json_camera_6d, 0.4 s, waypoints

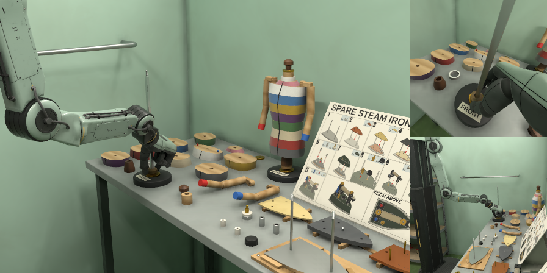R -170 101 1695, -25 81 53, 70 -23 67, 17, tips 20 32 149, 21 81 150, 8 54 76, -14 52 67. Base. Camera 598, -2 -96 -27
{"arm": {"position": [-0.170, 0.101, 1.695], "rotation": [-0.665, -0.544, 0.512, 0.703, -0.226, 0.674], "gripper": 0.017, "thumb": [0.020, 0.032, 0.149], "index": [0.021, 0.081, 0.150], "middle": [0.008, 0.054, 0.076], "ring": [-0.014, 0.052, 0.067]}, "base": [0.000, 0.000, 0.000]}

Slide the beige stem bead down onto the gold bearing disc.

{"arm": {"position": [-0.170, 0.102, 1.695], "rotation": [-0.665, -0.543, 0.513, 0.704, -0.226, 0.673], "gripper": 0.020, "thumb": [0.020, 0.030, 0.149], "index": [0.021, 0.084, 0.150], "middle": [0.008, 0.054, 0.077], "ring": [-0.014, 0.052, 0.067]}, "base": [0.000, 0.000, 0.000]}
